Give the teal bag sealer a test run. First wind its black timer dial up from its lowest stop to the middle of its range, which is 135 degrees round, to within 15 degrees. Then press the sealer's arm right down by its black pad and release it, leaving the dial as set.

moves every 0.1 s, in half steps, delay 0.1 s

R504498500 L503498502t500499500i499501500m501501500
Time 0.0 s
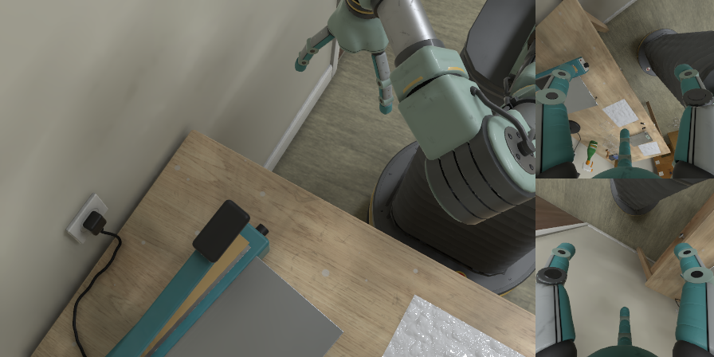C568 R545704441500600500449500414142t500418647i571541647m429541647e582666497 L526705377500600500550500586142t500582647i571459647m429459647e552652312

L495506509510504494500t500491500i492505500m508505500
L483520523525510484500t500488500i490506500m510506500
L461544538549518470500t500489500i490506500m510505500
R502498501 L441566549573522458500t500492500i491505500m510505500
L426582551590520454500t500494500i490505500m510505500
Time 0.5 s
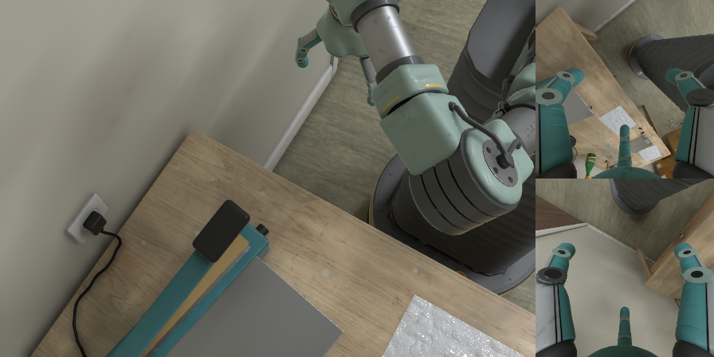C568 R545704441500600500449500414142t500418647i571541647m429541647e582666497 L521710382514597519555477580121t500569647i559466647m441466647e545662309

L424588547597512457500t500495500i490505500m510506500
L430588539595502465500t500495500i490505500m509506500
L442584534591494472500t500493500i490506500m510506500
L457582529582484479500t500492500i490506500m510506500
L468578526575478484500t500492500i490506500m510506500
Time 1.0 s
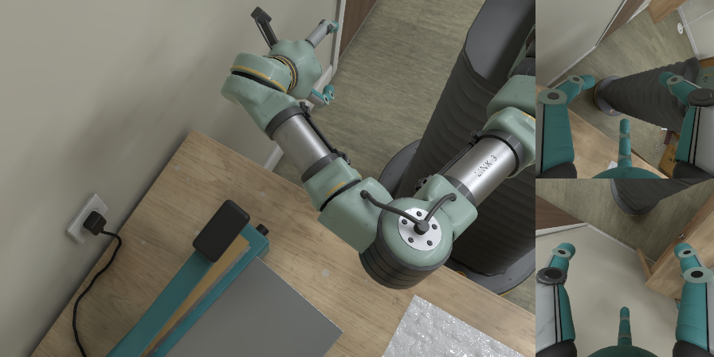C568 R544704441500600500449500414142t500418647i571541647m429541647e582666497 L509726392536562569545423545091t500559647i544474647m456474647e537690301

L477576517569468488500t500492500i491506500m509505500
L482574508560460490500t500491500i496503500m504503500
L489574491554450493500t500491500i496502500m504502500
L491576475546442496500t500490500e582602443
L496578457540432497500t500498500i493504499m506504499e613630437
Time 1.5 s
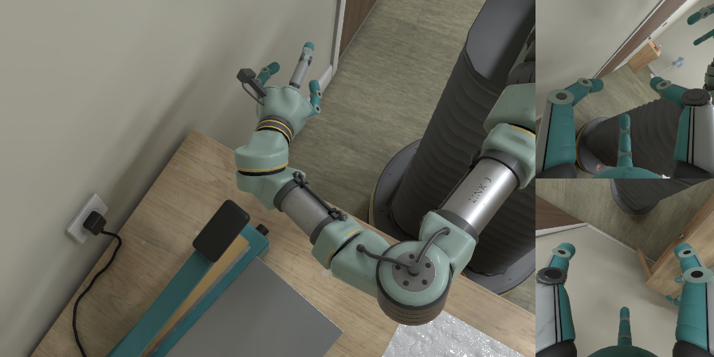C568 R545704441500600500449500414142t500418647i571541647m429541647e582666497 L504740394517526595531407520070t500546647i536479647m464479647e546710292

L499582440536422497500t500490498i484509496m516509496e643646440
L502584426533414498500t500497499i497502499m503502499
L504588418530408496500t500497500i505497501m496497501
L505592416528402495500i509495502m491495502
R503498502 L505594421527398492500
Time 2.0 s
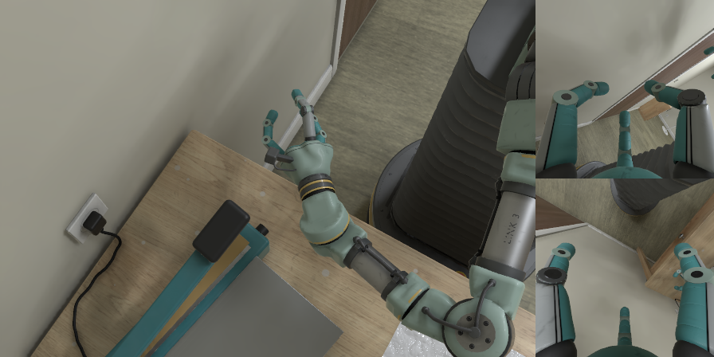C568 R545704441500600500449500414142t500418647i571541647m429541647e582666498 L502757380463504593520403513061t500540646i533481647m467481647e578740283

L501592428527396488500
L498588437528396483500
L495586443527398476500
L493584446525400471500
L494582440525404463500e590624660
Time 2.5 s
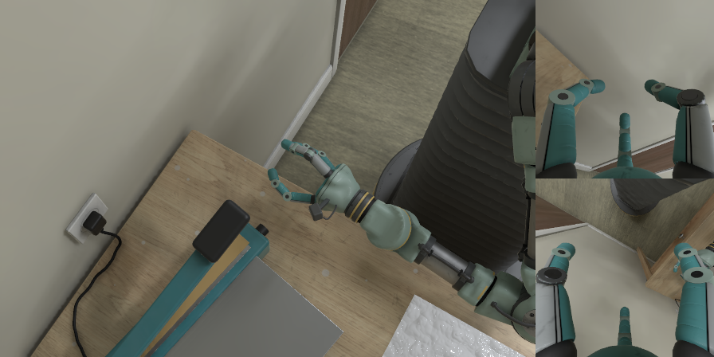C568 R545704441500600500449500414142t500418647i571541647m429541647e582666497 L499774366412499548503400503064t500540647i535480647m465480647e612773303

L498582433523408458500e564604657
L507580429521418457500e543582641
L515574431517428457500e527562620
L521562441514442462500e516544596
L522546455510458469500e508530573
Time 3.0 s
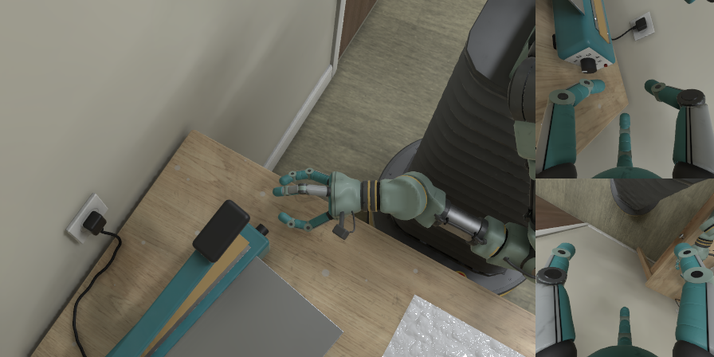C568 R545704441500600500449500414142t500418647i571541647m429541647e582666497 L499790351402522498479404484064t500540647i535480647m465480647e622789329

L520530472507472479500e502520549
L513516484
hold
hold
hold
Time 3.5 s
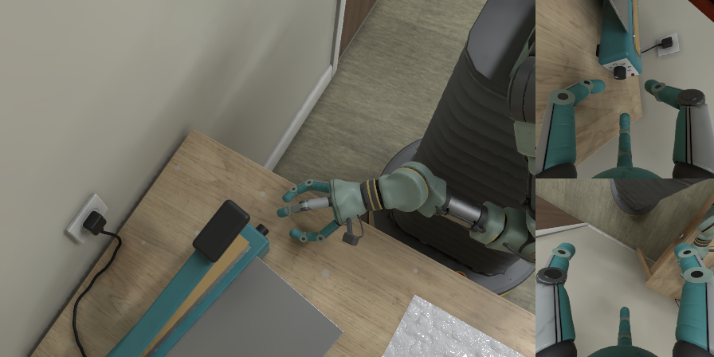C568 R545704441500600500449500414142t500418647i571541647m429541647e582666497 L501795347406531487472406478064t500540647i535480647m465480647e623791335

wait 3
L504494500
hold
L504494500
hold
hold
L490502497501500503500t500496500i496502500m504502500
L475508491503500504500t500488500i489506500m511506500
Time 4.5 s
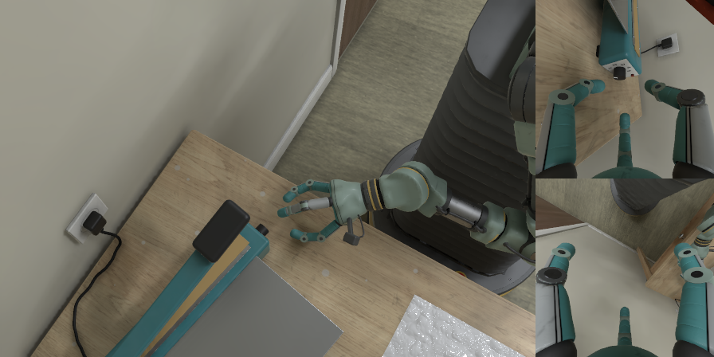C568 R545704441500600500449500414142t500418647i571541647m429541647e582666497 L501794347406531487472406478064t500540647i535480647m465480647e623791334

L460514485504500505500t500496500i498501500m502501500
L452518483506500506500t500493498i490506497m510505497
L451520485506500506500t500497500i497502500m503502500
L458520488505500507500t500493499i492505498m508505498
L468516492t500486496i484509494m516510494
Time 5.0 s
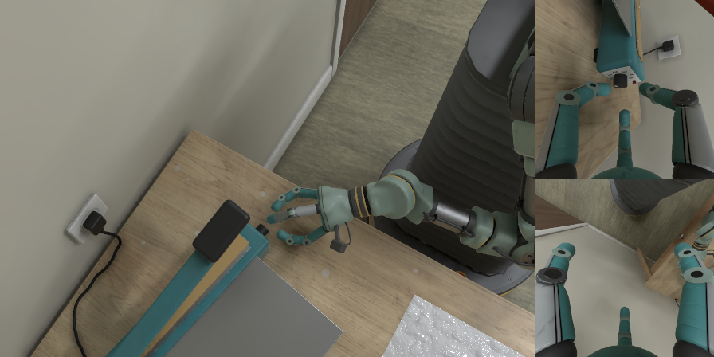C568 R545704441500600500449500414142t500418647i571541647m429541647e582666497 L493798345405528488475406475043t500530646i525485646m475485646e616792333

L478512495t500499501i500500501m501500501
Lt500496499i495503499m505503499
L495500502502500501500t500506503i508496504m492495504
hold
Lt500504501i507496502
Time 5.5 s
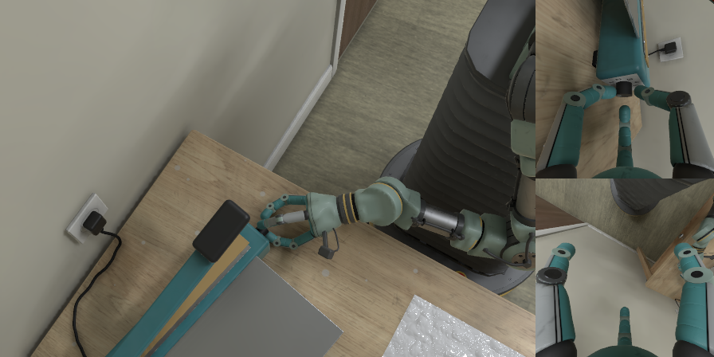C568 R545704441500600500449500414142t500418647i571541647m429541647e582666497 L489800344404527488477406474032t500525646i521488646m480488645e614793334

Li502498500
Li500500499
Lt500496500i495503500m504502500
Lt500488500i490506500m511506500
Li490506500
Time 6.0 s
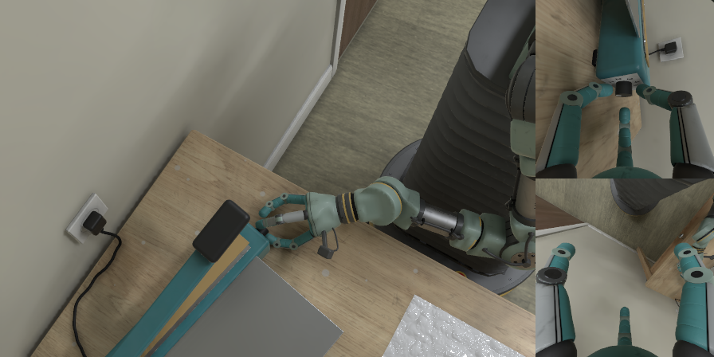C568 R545704441500600500449500414142t500418647i571541647m429541647e582666497 L489800344404527488477406474036t500526646i523487647m477487647e614793334

Lt500498499i496502498m504502498
Lt500493495i488507493m510506493
Lt500485491i479513486m518511487
L502496501498500499500t500479489i474516483m522513484
L503494502494500494500m519511487
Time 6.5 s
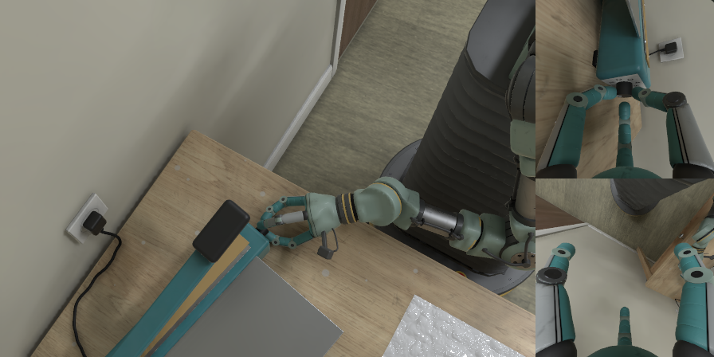C568 R545704441500600500449500414142t500418647i571541647m429541647e582666497 L489800344404527488477406474018t500519645i517489645m489494643e614793334

L503494502487500486500t500486493i482512489m512507493
L503494502479500477500t500487494i484512490m510506494
L503494502471500466500t500485493i481514488m513508492e448498478
L501492503465500460500t500486493i483514489m513507492
L501492503462500456500t500484492i481517487m516508490
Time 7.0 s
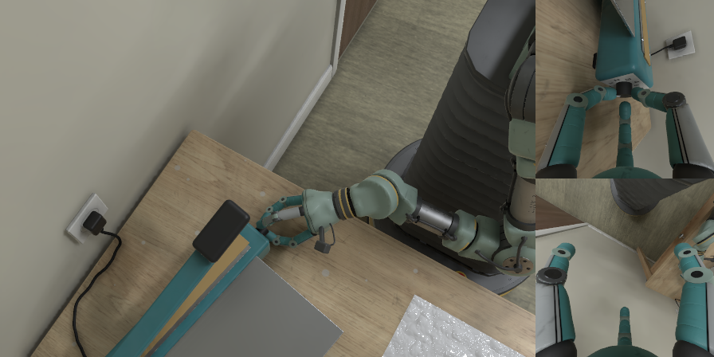C568 R545704441500600500449500414142t500418647i571541647m429541647e582666497 L489800343410539483463408486018t500519645i516488645m489494643e607793330

L501494503461500455500t500482491i479518485m518509488
L501494503462500454500t500481490i477519483m520510486
L501494503462500454500i478520483e416514540
L501494503460500453500
L501494503459500454500
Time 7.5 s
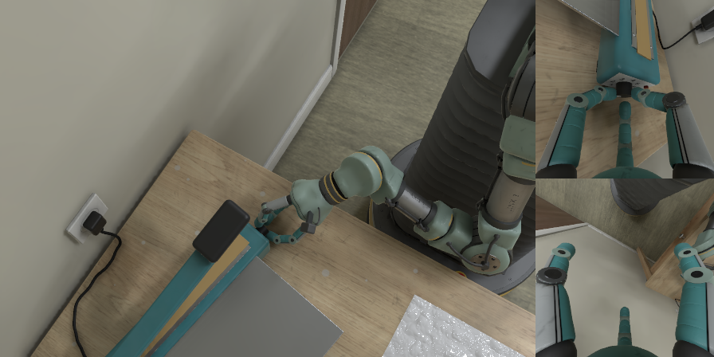C568 R545704441500600500449500414142t500418647i571541647m429541647e582666497 L489800344424558471437423508018t500518645i516488645m489494643e592794334

L501494503459500454500
L501494503461500455500
L501494503462500454500i479521483
L500494504462500454500
L500494504462500454500
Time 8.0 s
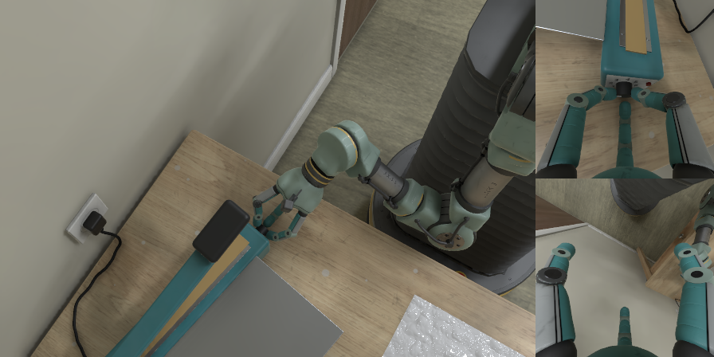C568 R545704441500600500449500414142t500418647i571541647m429541647e582666497 L489800344443568454418449526018t500518645i516488645m489494643e578796347

L500494504461500455500
L500496504461500455500i479522483m520509487
L500496504461500455500
L500496504461500455500
L500496504461500455500
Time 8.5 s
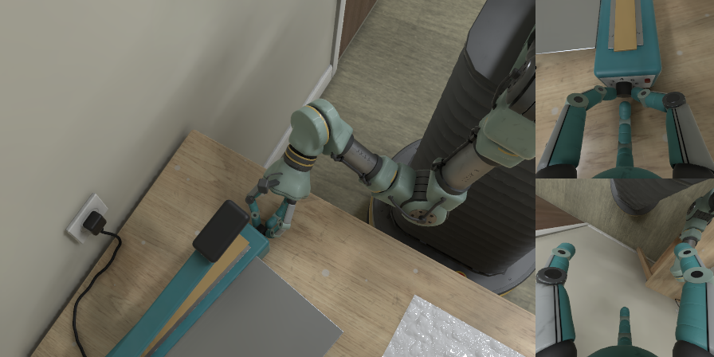C568 R545704441500600500449500414142t500418647i571541647m429541647e582666497 L489800344464568436408484535018t500518645i516488645m489494643e568794358

L501496503461500455500i480523483
L501496503461500455500
L501496503462500454500
L501496503462500454500
L501498503461500455500
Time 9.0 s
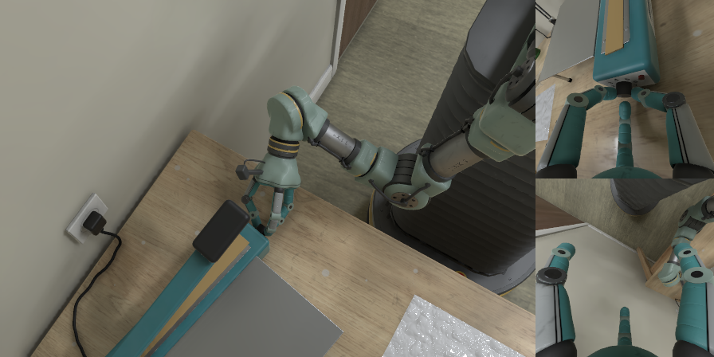C568 R545704441500600500449500414142t500418647i571541647m429541647e582666497 L489800343483557419408521534018t500519645i516489645m489494643e560792365

L501498503461500455500
L501498503462500456500i480524483m520508487
L501498503462500456500
L501498503462500456500
L501498503467500461500
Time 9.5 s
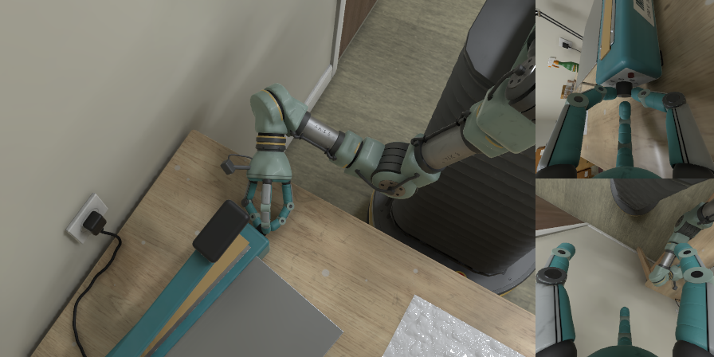C568 R545704441500600500449500414142t500418647i571541647m429541647e582666497 L489800343497537407419554524018t500519645i517489645m489494643e555789369

L501498503474500469500
L501496503483500481500
hold
Li480525482m520507487
L502494501
